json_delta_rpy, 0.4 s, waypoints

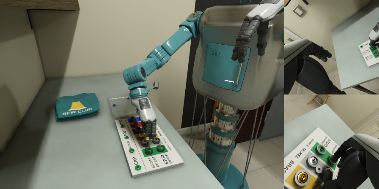R 567 24 46, 0 0 -100, 28 96 0, 12, tips 17 27 107, 18 66 107, 6 43 74. L 398 222 350, 0 0 -100, -100 0 0, 96, tips 15 12 123, 21 -106 124, 4 -106 125. Base. Camera 866 431 429, -51 -76 -41, -83 56 0

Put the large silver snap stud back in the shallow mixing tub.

{"right": {"position": {"x": -6.3, "y": 2.6, "z": -36.0}, "thumb": {"thumb_x": 0.0, "thumb_y": -0.1, "thumb_z": -0.8}, "middle": {"middle_x": -0.1, "middle_y": -0.5, "middle_z": 0.1}}, "base": {"forward": -0.1, "left": 0.0, "turn_left": 0.0}}
